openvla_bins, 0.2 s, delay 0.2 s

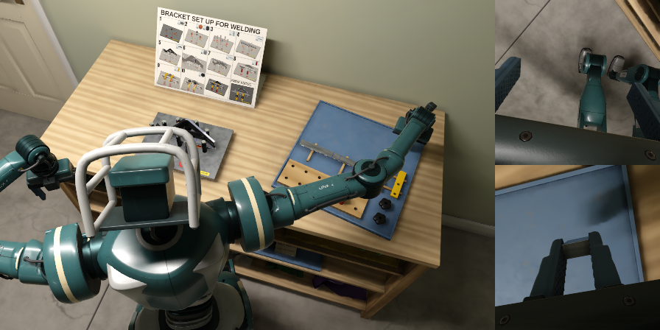R 551 -90 1394, 16 23 96, 89 40 -24, 24. L -543 75 1187, -1 54 84, 96 -24 17, 110. Base. Camera 1200, 1 -54 -84

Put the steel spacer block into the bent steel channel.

90 122 121 128 127 126 0 128 128 128 128 128 128 255 128 128 128
